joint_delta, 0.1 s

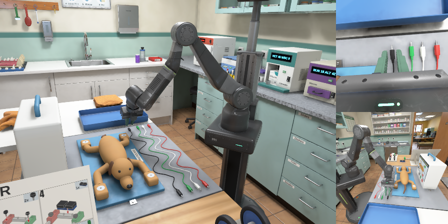R joints 49 52 90 -48 42 115, 308 -518 49, -30 -40 -86, -80 60 0, 19. Torso joints 495. Base. Camera 1307 224 583, -83 -42 -35, -46 89 2

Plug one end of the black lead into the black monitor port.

R503520503478483525500
